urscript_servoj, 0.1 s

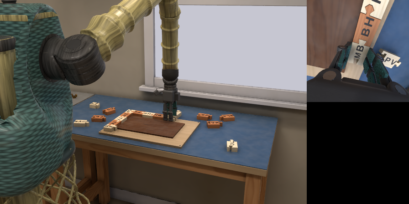R joints 122 16 3 100 -28 -24 109, 733 -333 40, 0 0 -100, 100 -10 0, 43. Torso joints 717. Base. Camera -841 -752 678, 90 29 -33, 30 -95 -1
servoj([2.1285, 0.2873, 0.0454, 1.7457, -0.4873, -0.4113, 1.8966])
rq_move(157)
set_torso([0.717])
set_base([0.000, 0.000, 0.0000])

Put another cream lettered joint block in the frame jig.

servoj([2.1274, 0.2865, 0.0463, 1.7447, -0.4866, -0.4115, 1.8969])
rq_move(130)
set_base([0.000, 0.000, 0.0002])
